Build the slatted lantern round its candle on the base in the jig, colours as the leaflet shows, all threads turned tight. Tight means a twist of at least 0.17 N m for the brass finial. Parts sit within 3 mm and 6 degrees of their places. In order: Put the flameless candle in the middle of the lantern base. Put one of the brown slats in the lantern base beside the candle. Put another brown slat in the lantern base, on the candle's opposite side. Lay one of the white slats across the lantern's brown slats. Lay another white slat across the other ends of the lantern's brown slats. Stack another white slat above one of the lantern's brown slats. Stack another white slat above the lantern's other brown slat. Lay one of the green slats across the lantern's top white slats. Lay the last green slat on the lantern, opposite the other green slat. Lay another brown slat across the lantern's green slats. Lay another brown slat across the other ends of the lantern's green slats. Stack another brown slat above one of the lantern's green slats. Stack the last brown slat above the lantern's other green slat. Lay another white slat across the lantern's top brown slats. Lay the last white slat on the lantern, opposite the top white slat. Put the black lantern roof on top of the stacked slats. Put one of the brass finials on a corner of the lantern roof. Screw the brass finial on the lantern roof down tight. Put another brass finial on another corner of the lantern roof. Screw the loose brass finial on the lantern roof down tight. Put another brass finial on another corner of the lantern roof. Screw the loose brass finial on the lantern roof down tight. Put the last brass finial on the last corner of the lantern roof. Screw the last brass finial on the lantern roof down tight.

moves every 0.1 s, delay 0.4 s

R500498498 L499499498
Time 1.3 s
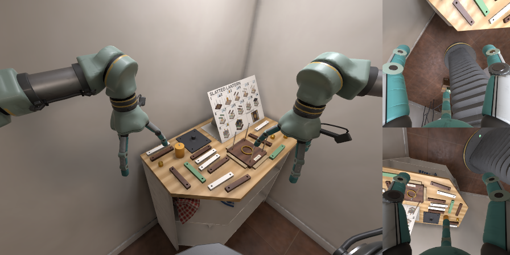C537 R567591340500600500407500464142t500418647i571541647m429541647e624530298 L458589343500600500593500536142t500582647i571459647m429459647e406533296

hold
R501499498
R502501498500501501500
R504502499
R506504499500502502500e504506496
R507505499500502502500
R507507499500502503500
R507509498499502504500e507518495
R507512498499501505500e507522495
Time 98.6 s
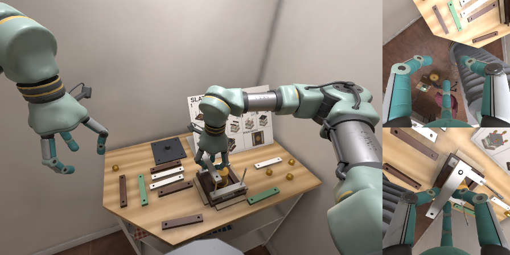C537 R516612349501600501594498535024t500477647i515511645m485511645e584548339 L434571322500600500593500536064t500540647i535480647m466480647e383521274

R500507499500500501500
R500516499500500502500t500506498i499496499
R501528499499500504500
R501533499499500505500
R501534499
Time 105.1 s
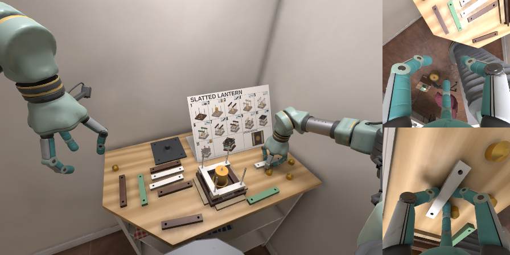C537 R586645379500600500532500405028t500476646i518511645m482511645e614563318 L434571322500600500593500536064t500540647i535480647m466480647e383521274

R480473490500534500500
R477476489500540500500
R476477488500541500500
R475477488500541500500
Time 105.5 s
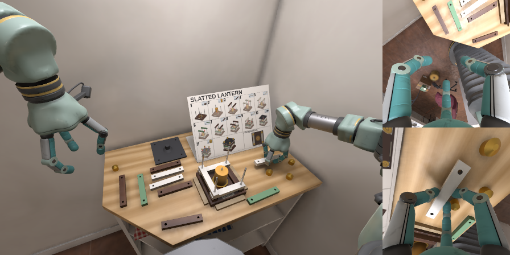C537 R584639378500600500525500403025t500476646i516511645m484511645e614561317 L434571322500600500593500536064t500540647i535480647m466480647e383521274

R475477488500541500500
R474477488500541500500
R475477488500541500500
R475477489500541500500
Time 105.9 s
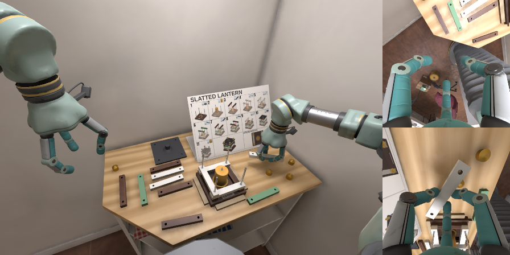C537 R576630375500600500475500403024t500476646i515511645m485511644e615559316 L434571322500600500593500536064t500540647i535480647m466480647e383521274

R474477488500539501500
R472476487500536501500
R466473484500527500500
R457469480499515500500e481490519
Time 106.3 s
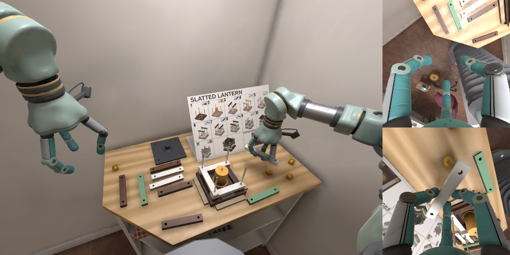C537 R567622371501600500430501429024t500476646i515511645m485511644e614558318 L434571322500600500593500536064t500540647i535480647m466480647e383521274

R451471478e477489522
R452479478500501500500
R459489480
R468495484
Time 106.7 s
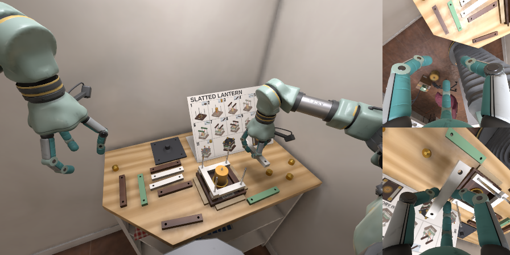C537 R556613366500600500407500463024t500476646i515511645m485511644e611557320 L434571322500600500593500536064t500540647i535480647m466480647e383521274

R479498490
hold
R497499497
R499498498
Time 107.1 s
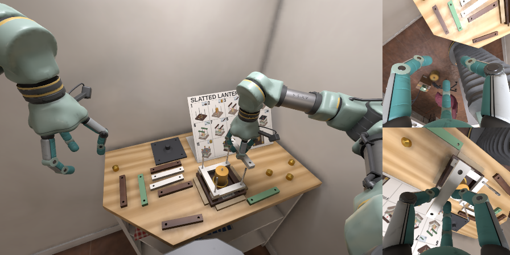C537 R539607359500600500406501465024t500476646i515511645m485511644e604555328 L434571322500600500593500536064t500540647i535480647m466480647e383521274

hold
hold
R501499500
R503500500499500500500
R505501501
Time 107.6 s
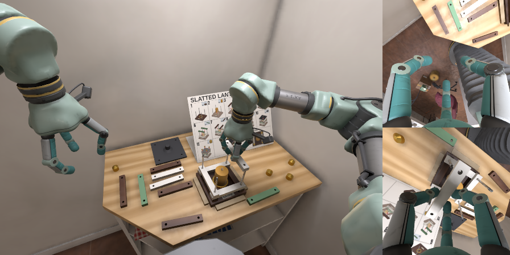C537 R535607357500600500406500465024t500476646i515511645m485511644e600555330 L434571322500600500593500536064t500540647i535480647m466480647e383521274

R505501501
R505501501
R505500501499500499500
R504501501
R502503500
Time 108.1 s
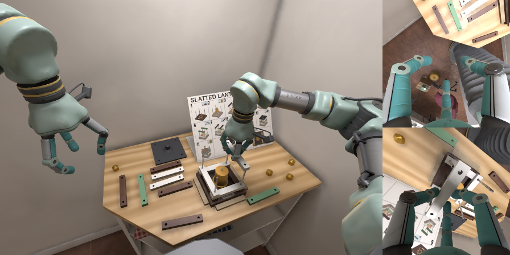C537 R536607357500600499406500465024t500476646i515511645m485511644e601555330 L434571322500600500593500536064t500540647i535480647m466480647e383521274

R500505499
R500505499
R500505499
R500505499
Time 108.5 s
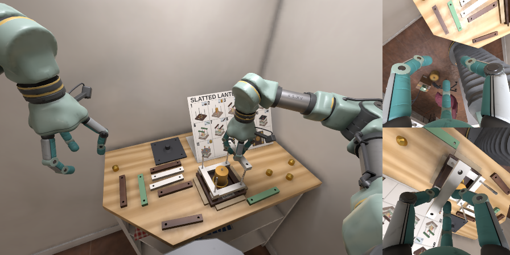C537 R538608358501600498406500465024t500476646i515511645m485511644e601555329 L434571322500600500593500536064t500540647i535480647m466480647e383521274

R500505498
R499505498
R499505498
R499503499
